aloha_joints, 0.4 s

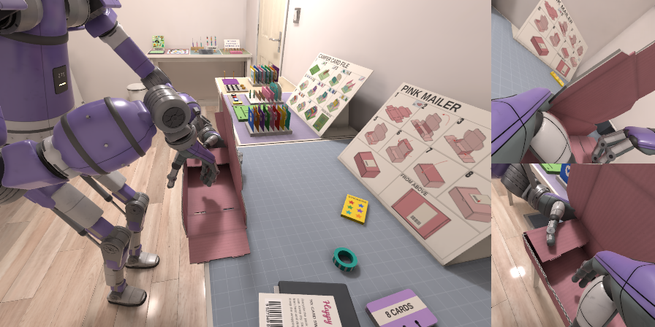R joints 45 40 -27 108 56 -88 -6, 422 -189 845, -31 -11 -94, 69 66 -30, 81, tips 15 -1 124, 21 95 125, 4 94 125, -12 94 122. L joints 48 25 -60 77 -13 17 134, 481 -78 843, -9 -99 -9, -100 8 4, 96, tips 17 14 122, 21 -109 122, 4 -110 124, -13 -110 120. Torso joints 455. Base. Camera 566 -644 1214, 0 83 -56, 100 2 3
[0.835, 0.436, -1.046, 1.351, -0.228, 0.302, 2.346, 1.00, 0.017, 0.014, 0.122, 0.021, -0.109, 0.122, 0.004, -0.110, 0.124, -0.013, -0.110, 0.120, 0.778, 0.700, -0.467, 1.885, 0.977, -1.528, -0.100, 0.84, 0.015, -0.001, 0.124, 0.021, 0.095, 0.125, 0.004, 0.094, 0.125, -0.012, 0.094, 0.122, 0.455, 0.000, 0.000, 0.000]

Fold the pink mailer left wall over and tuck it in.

[0.811, 0.416, -1.020, 1.323, -0.232, 0.332, 2.316, 1.00, 0.007, 0.015, 0.120, 0.021, -0.110, 0.123, 0.004, -0.110, 0.123, -0.013, -0.110, 0.120, 0.815, 0.639, -0.411, 1.775, 1.198, -1.468, -0.315, 0.85, 0.015, -0.002, 0.124, 0.021, 0.095, 0.125, 0.004, 0.095, 0.125, -0.012, 0.095, 0.122, 0.455, 0.000, 0.000, 0.000]
